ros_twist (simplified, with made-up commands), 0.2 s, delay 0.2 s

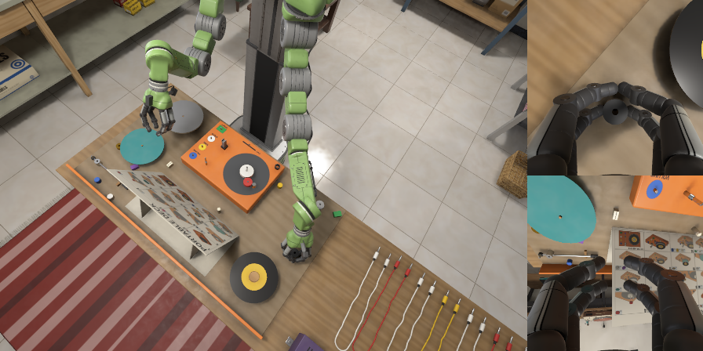R 599 -8 236, 47 17 -87, -19 98 9, 23, tips 18 -20 147, 18 19 147, -18 19 147, -18 -19 147. L 598 653 37, 33 27 -90, 64 -77 0, 0, tips 18 10 142, 18 -4 140, -18 -21 146, -18 22 146. Base. Camera 876 588 1114, -39 -20 -90, -61 78 10

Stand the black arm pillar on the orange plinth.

right_twist: {linear: {x: 0.000, y: 0.000, z: 0.000}, angular: {x: 0.00, y: 0.00, z: 0.00}}
right_gripper: {position: 0.023}
right_thumb: {thumb_x: 0.000, thumb_y: 0.000, thumb_z: 0.000}
right_index: {index_x: 0.000, index_y: 0.000, index_z: 0.000}
right_middle: {middle_x: 0.000, middle_y: 0.000, middle_z: 0.000}
right_ring: {ring_x: 0.000, ring_y: 0.000, ring_z: 0.000}
left_twist: {linear: {x: -0.006, y: -0.062, z: 0.100}, angular: {x: 0.00, y: 0.00, z: 0.00}}
left_gripper: {position: 0.002}
left_thumb: {thumb_x: 0.000, thumb_y: -0.062, thumb_z: -0.023}
left_index: {index_x: 0.000, index_y: 0.093, index_z: -0.035}
left_middle: {middle_x: 0.000, middle_y: 0.090, middle_z: -0.036}
left_ring: {ring_x: 0.000, ring_y: -0.097, ring_z: -0.036}
cmd_vel: {linear: {x: 0.000, y: 0.000}, angular: {z: 0.00}}
